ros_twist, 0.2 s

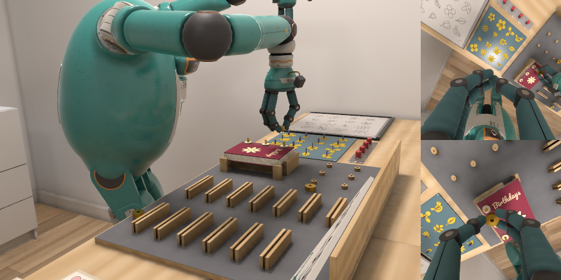R 403 -265 127, -1 -1 -100, -87 -49 1, 15, tips 0 -16 145, 12 15 147, -12 17 147. L 468 -18 336, 0 0 -100, -1 -100 0, 0, tips 0 5 144, 12 -4 147, -12 -4 147. Base. Camera 208 -1293 375, 1 97 -26, 100 -2 -5

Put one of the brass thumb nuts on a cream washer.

right_twist: {linear: {x: 0.022, y: 0.011, z: -0.026}, angular: {x: -0.02, y: 0.05, z: 0.00}}
right_gripper: {position: 0.000}
right_thumb: {thumb_x: 0.000, thumb_y: 0.000, thumb_z: 0.000}
right_index: {index_x: 0.000, index_y: 0.000, index_z: 0.000}
right_middle: {middle_x: 0.000, middle_y: 0.000, middle_z: 0.000}
left_twist: {linear: {x: 0.000, y: 0.000, z: 0.000}, angular: {x: 0.00, y: 0.00, z: 0.00}}
left_gripper: {position: 0.000}
left_thumb: {thumb_x: 0.000, thumb_y: 0.000, thumb_z: 0.000}
left_index: {index_x: 0.000, index_y: 0.000, index_z: 0.000}
left_middle: {middle_x: 0.000, middle_y: 0.000, middle_z: 0.000}
cmd_vel: {linear: {x: 0.000, y: 0.000}, angular: {z: 0.00}}
